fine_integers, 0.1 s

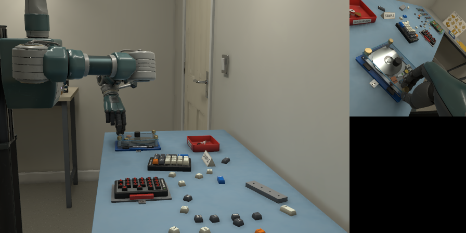R 306 154 903, 1 -2 -100, 23 -97 2, 6, tips 14 36 124, 25 56 126, 7 59 125, -10 40 60, -21 40 54. Base. Camera 294 -1286 1246, 15 97 -20, 99 -16 1
30636,15364,90281,31044,3608,142,643,1419,3616,12425,2456,5638,12570,661,5881,12520,-956,3953,6042,-2109,3999,5410,0,0,0

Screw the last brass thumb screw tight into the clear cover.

30621,15407,90247,31304,-1160,92,0,1682,5300,11844,2231,4786,12261,606,5053,12153,-956,4053,5742,-2109,4099,5210,0,-2,2
